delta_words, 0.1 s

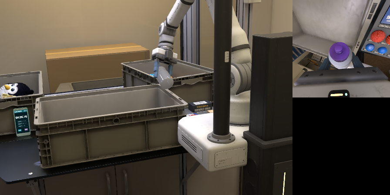R 57 353 1513, -15 86 -48, 84 37 40, 59. Base. Camera 626, -1 28 96, 100 5 0

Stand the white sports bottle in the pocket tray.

R right 9 away 21 tipaway 6 ccw 4 tipleft 7 close 10 B500500500
